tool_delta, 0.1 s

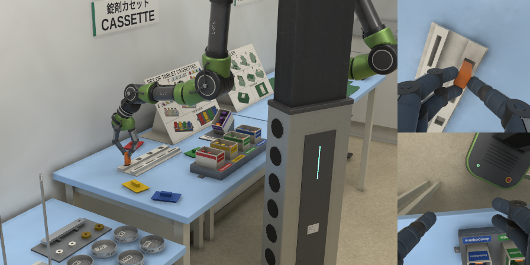R 398 706 2050, -1 100 -1, -55 -1 -84, 68, tips 0 -43 145, 12 42 147, -12 42 147. L -271 788 1924, 8 100 -2, -96 9 26, 7, tips 0 13 146, 12 -15 148, -12 -8 147. Base. Camera 860, 0 35 94, 100 0 0

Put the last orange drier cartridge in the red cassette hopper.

R500500500500500500501t500500500i500500500m500500500 L495462474500500500493t500494497i500506497m500503498 B500500500
